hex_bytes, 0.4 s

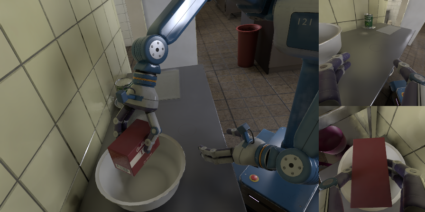R -123 376 392, -30 83 -48, -85 0 53, 60, tips 0 -42 145, 12 35 146, -12 35 147. L 104 479 462, -55 36 75, 81 0 59, 100, tips 0 59 145, 12 -58 147, -12 -58 147. Camera 1335, -9 57 82, 99 15 0

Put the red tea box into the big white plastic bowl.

6EC8049AC800800800A4C80080080080080080080080080080080080080080080034B800800800800800800800800800
